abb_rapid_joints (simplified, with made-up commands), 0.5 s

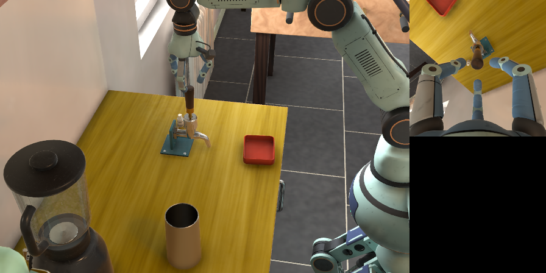R joints -2 22 65 0 84 -26, 540 13 1136, -1 0 -100, 89 46 -1, 51, tips 0 -33 146, 29 17 147, -29 17 147. Torso joints 243. Base. Camera 215 1170 1906, 18 -76 -63, -97 -22 -1
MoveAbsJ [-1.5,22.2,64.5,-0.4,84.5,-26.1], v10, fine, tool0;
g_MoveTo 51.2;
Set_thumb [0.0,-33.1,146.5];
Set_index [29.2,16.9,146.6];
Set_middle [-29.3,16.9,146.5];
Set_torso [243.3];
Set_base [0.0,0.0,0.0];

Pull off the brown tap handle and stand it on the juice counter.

MoveAbsJ [-1.3,23.6,74.6,-0.1,73.1,-4.5], v200, fine, tool0;
g_MoveTo 33.9;
Set_thumb [0.0,-23.5,146.4];
Set_index [21.7,12.2,146.6];
Set_middle [-21.9,12.1,146.5];
